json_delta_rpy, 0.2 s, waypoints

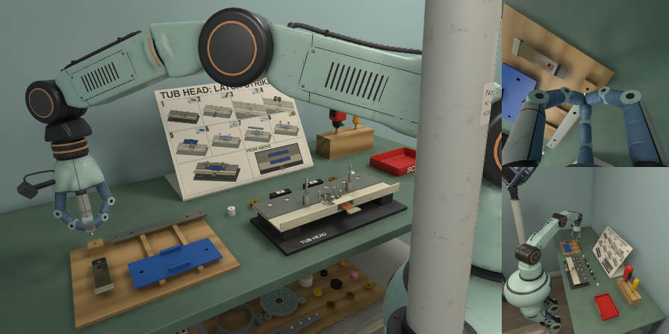R 435 506 60, -13 1 -99, 99 0 -13, 3, tips 0 -10 132, 9 5 133, -7 4 132. Base. Camera -227 493 422, 82 -43 -39, -48 -88 -4

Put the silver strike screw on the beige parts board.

{"arm": {"position": {"x": 0.4, "y": 0.0, "z": -2.8}, "rotation": {"roll": -0.1, "pitch": -0.4, "yaw": -0.5}, "grip": 0.00, "thumb": {"thumb_x": 0.0, "thumb_y": 7.9, "thumb_z": -5.9}, "index": {"index_x": -10.1, "index_y": -6.9, "index_z": -9.0}, "middle": {"middle_x": 8.9, "middle_y": -5.1, "middle_z": -7.0}}, "base": {"forward": 0.3, "left": -0.2, "turn_left": 0.0}}
